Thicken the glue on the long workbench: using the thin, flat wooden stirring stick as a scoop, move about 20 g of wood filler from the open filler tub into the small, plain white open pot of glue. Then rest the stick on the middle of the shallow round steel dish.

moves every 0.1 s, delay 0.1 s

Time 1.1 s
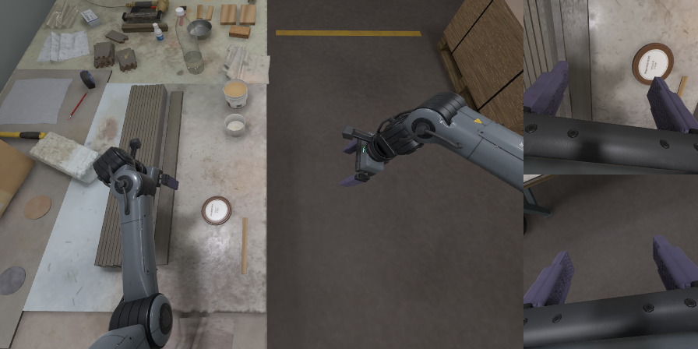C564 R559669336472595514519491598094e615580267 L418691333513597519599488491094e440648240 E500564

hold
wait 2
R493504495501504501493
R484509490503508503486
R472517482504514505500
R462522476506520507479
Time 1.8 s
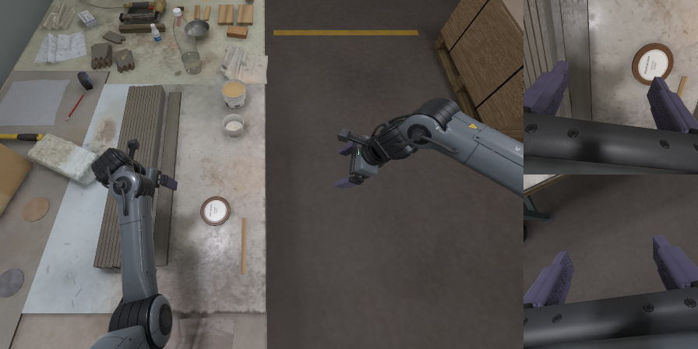C564 R556670336471594516522490597094e617582266 L417691332513597519599488492094e440648239 E500564

R456524472507523508500
R454525470507523509492
R454526471508524509500
R455526470508524509493
R455526470508524509500
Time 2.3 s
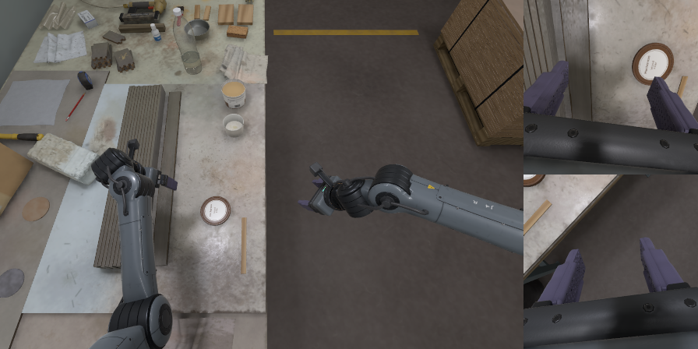C564 R531684320470586542564485576066e617598261 L417691332513597519599488492094e440648239 E500564

R455526470508524508493e470540501
R455526470507524508500e461537506
R456526470507524508494
R457527469508524508500
R459527470508523508500
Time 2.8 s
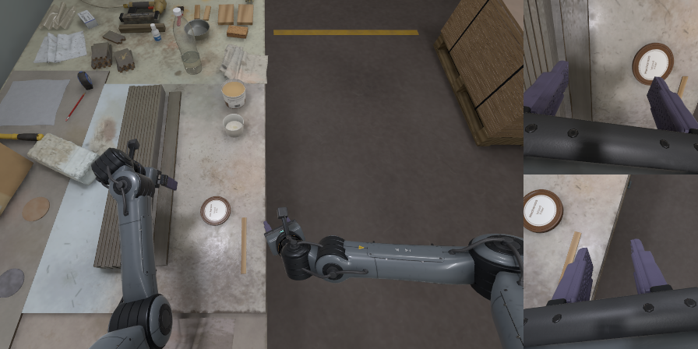C564 R506698303482575564593491536046e598619262 L417691332513597519599488492094e440648239 E500564

R465526479507519507500
R472527487505515505500
R484529498503510503500
R493531507502504501500
R499531513
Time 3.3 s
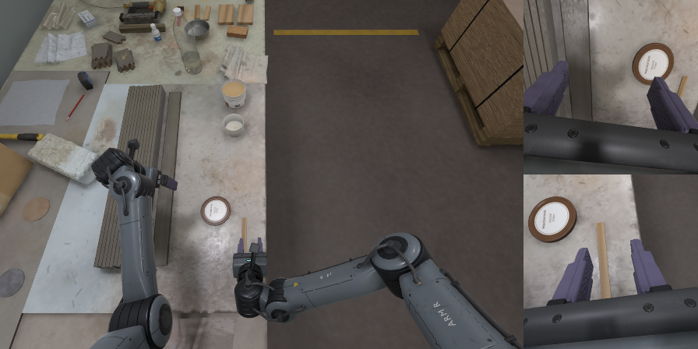C564 R489714293498566575600500503046e564631264 L417691332513597519599488492094e440648239 E500564

R499528513
R499521510
R500513506
R501506503
hold
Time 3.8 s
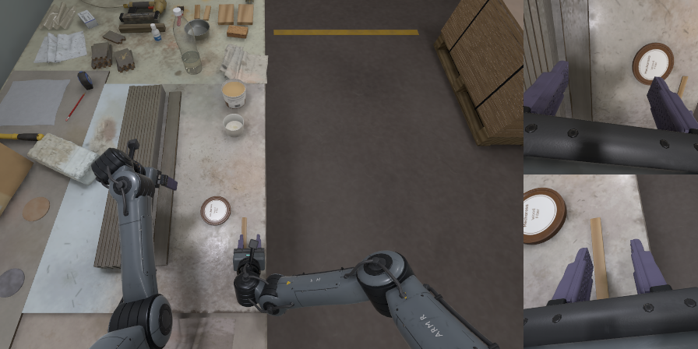C564 R488727299498565576600500502046e559637257 L417691332513597519599488492094e440648239 E500564

hold
R499500500500500500490
R499502501
R497504501
R496504500
R496503500
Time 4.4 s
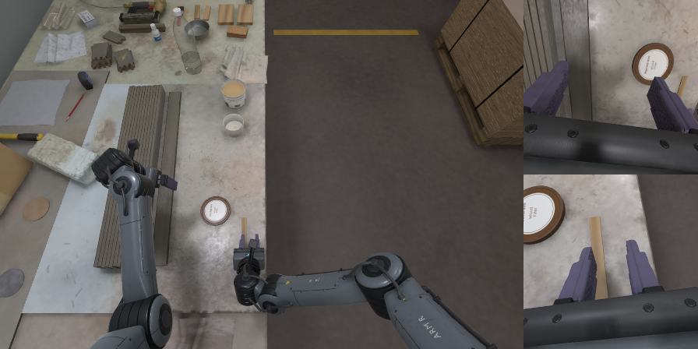C564 R488729299498565576600500502036e558638256 L417691332513597519599488492094e440648239 E500564

R497503501
R498504501
R497504501
R496504500
R496504501
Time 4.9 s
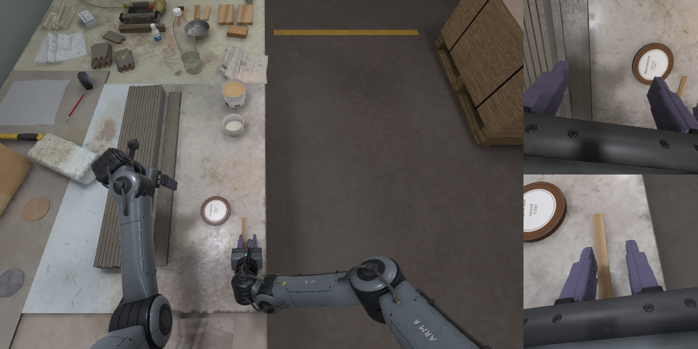C564 R486731299498565576600500502036e556639255 L417691332513597519599488492094e440648239 E500564

R497504501
R497504501
R497504500
R497504500
R497504501
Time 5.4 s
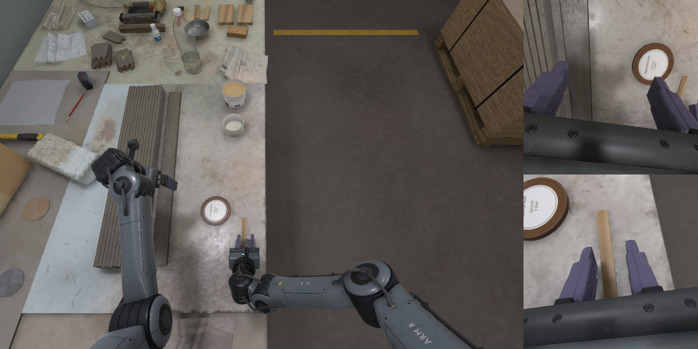C564 R484733300498565576600500502036e553640253 L417691332513597519599488492094e440648239 E500564

R496503501
R497504501
R497504501
R497504501
R498504500
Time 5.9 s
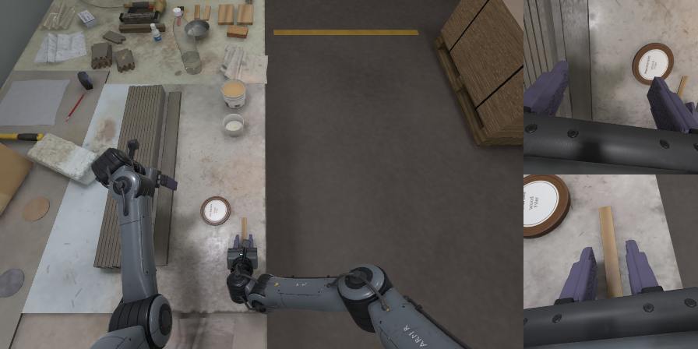C564 R482735300498565576600500502036e550641251 L417691332513597519599488492094e440648239 E500564

R500505500
R500505500
R500504500
R500504500
R500506500
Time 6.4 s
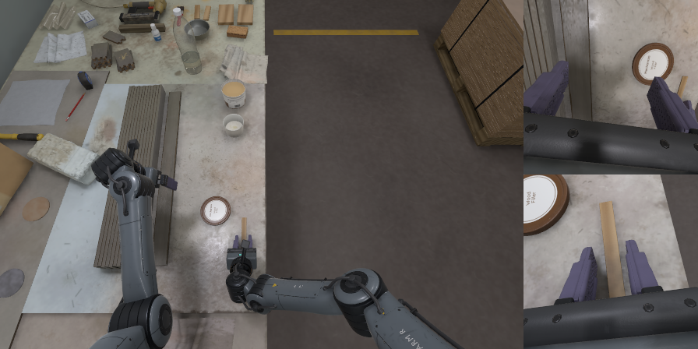C564 R482737300498565576600500502036e548641249 L417691332513597519599488492094e440648239 E500564

R500500500
hold
hold
hold
hold
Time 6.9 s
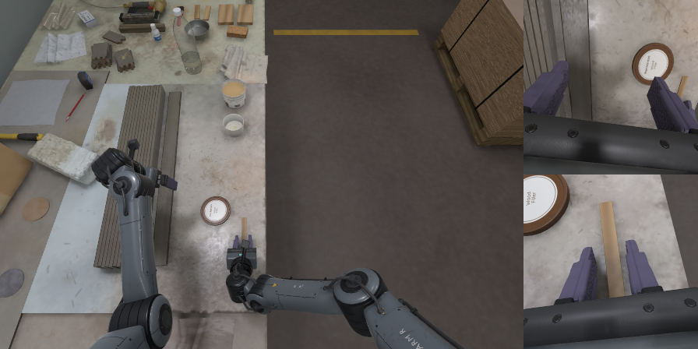C564 R482737300498565576600500502036e548641250 L417691332513597519599488492094e440648239 E500564

hold
R500500500500500500464
hold
R500501500
hold
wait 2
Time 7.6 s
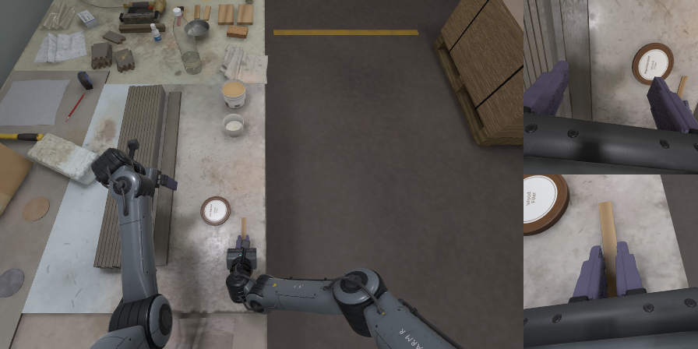C564 R482737300498565576600500502017e548641249 L417691332513597519599488492094e440648239 E500564

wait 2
R500494499
R500486499
R500474499
R500465498
R501459497
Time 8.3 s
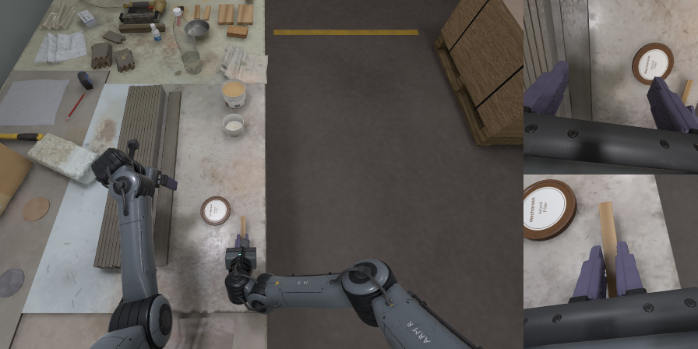C564 R481729300498565576600500502017e552639253 L417691332513597519599488492094e440648239 E500564

R502457497
R509460499
R519466501500501500500
R534475503
R546482505500501500500
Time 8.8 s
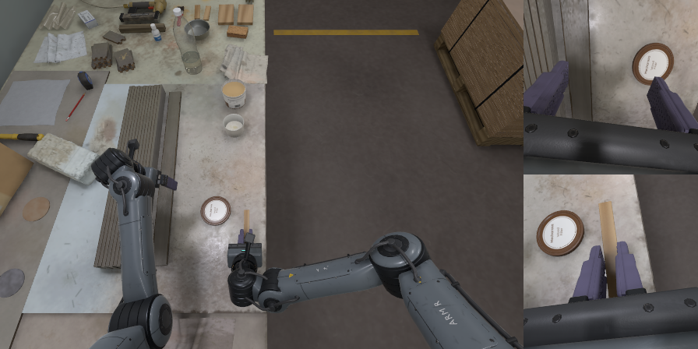C564 R488707299498566576600501502017e564630265 L417691332513597519599488492094e440648239 E500564

R553486508500502500500
R555488508
R556490507500501499500e543476502
R556490508500502499500
R555489507500502500500
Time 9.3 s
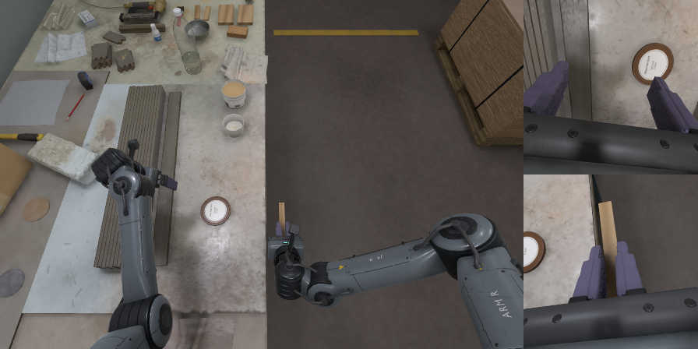C564 R518700302500566575600500499017e588616270 L417691332513597519599488492094e440648239 E500564

R555488508500502500500
R556489508e546480481
R555490507500501500500e551490465
R552490506500502500500e549494456
R548490507e542493456
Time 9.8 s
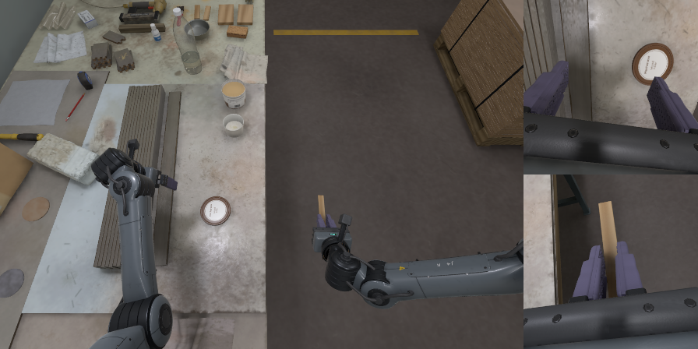C564 R548694306503566575600500496017e613605260 L417691332513597519599488492094e440648239 E500564

R535493506e528491469
R522496503
R510498501500501500500
hold
hold
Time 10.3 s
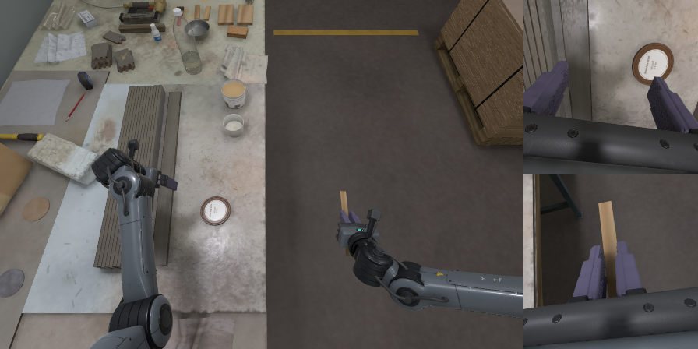C564 R562691308504566575600500495017e627601246 L417692332513597519599488492094e440648239 E500564

hold
B502499502
B508498508
B517495516
R499499503 B527493524
